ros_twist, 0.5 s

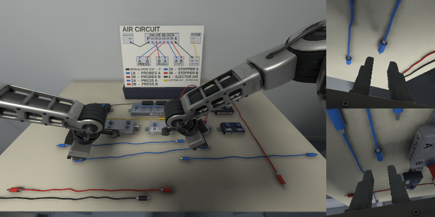R 359 -150 64, 8 -56 -82, 99 15 0, 24. L 311 301 64, -7 57 -82, -99 -13 0, 24. Base. Head 0 45. Camera 121 0 476, 71 0 -71, 0 -100 0

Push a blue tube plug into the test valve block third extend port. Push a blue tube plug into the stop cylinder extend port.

right_twist: {linear: {x: 0.007, y: -0.027, z: -0.080}, angular: {x: -0.31, y: -0.05, z: -0.08}}
right_gripper: {position: 0.024}
left_twist: {linear: {x: -0.003, y: 0.027, z: -0.080}, angular: {x: 0.31, y: 0.05, z: -0.04}}
left_gripper: {position: 0.024}
cmd_vel: {linear: {x: 0.000, y: 0.000}, angular: {z: 0.000}}
head: {pan: 0.00, tilt: 0.00}
